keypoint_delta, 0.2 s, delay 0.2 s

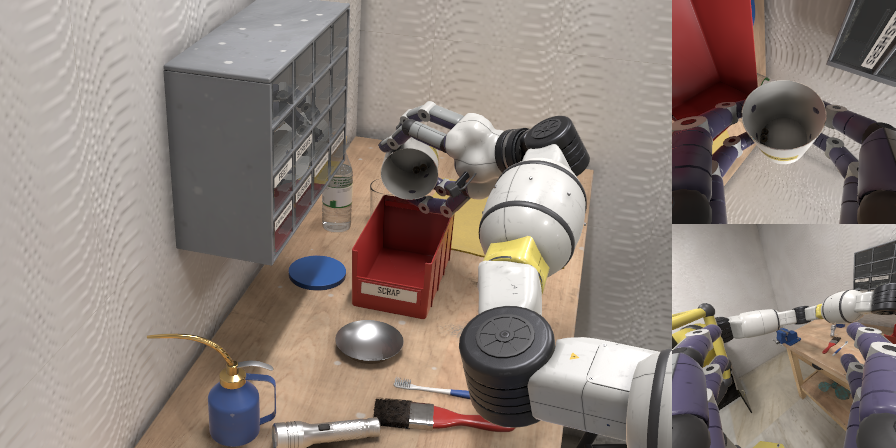R 777 575 1243, -77 7 -64, -61 22 76, 202, tips 29 -117 235, 29 116 235, -29 116 235, -29 -116 235. L 163 747 1587, -64 40 66, -48 -88 6, 91, tips 29 59 234, 29 -58 234, -29 -59 234, -29 59 234. Camera 971, 1 49 87, 100 -2 0

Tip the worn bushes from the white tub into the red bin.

R500500500i500500500 L498508485494503482495465525t500491499i500511499m500515498r500484498
